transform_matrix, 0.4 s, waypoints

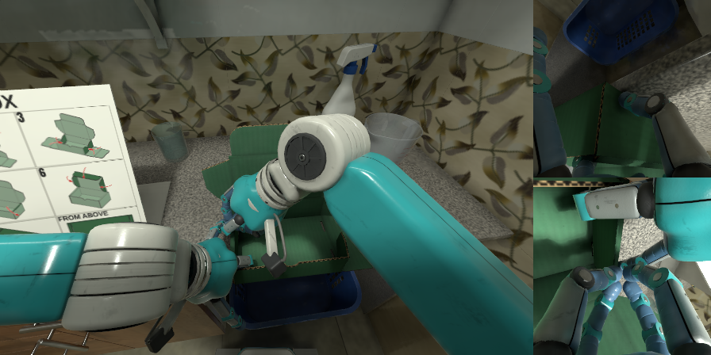R 350 57 86, 17 53 -83, 52 67 53, 7, tips 0 -10 123, 10 0 124, 0 10 124, -10 0 123. L 294 62 18, 35 -24 -91, -16 94 -31, 7, tips 0 5 122, 84 0 118, 0 -16 122, -84 0 118. Base. Head 0 45. Camera 157 0 383, 71 0 -71, 0 -100 0
right matrix: -0.835 0.524 0.167 0.350 0.525 0.670 0.525 0.057 0.164 0.526 -0.834 0.086; gripper: 0.007; thumb: 0.000 -0.010 0.123; index: 0.010 0.000 0.124; middle: 0.000 0.010 0.124; ring: -0.010 0.000 0.123
left matrix: -0.922 -0.163 0.351 0.294 -0.257 0.936 -0.240 0.062 -0.289 -0.312 -0.905 0.018; gripper: 0.007; thumb: 0.000 0.005 0.122; index: 0.084 0.000 0.118; middle: 0.000 -0.016 0.122; ring: -0.084 0.000 0.118
base: 0.000 0.000 0.000
head: 0.001 0.784

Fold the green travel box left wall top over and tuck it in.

right matrix: -0.835 0.524 0.166 0.354 0.525 0.670 0.525 0.059 0.164 0.526 -0.835 0.084; middle: 0.000 0.010 0.123
left matrix: -0.922 -0.163 0.351 0.295 -0.257 0.936 -0.242 0.063 -0.289 -0.313 -0.905 0.017; gripper: 0.000; thumb: 0.000 0.002 0.121; index: 0.078 0.000 0.121; middle: 0.000 -0.003 0.115; ring: -0.078 0.000 0.121
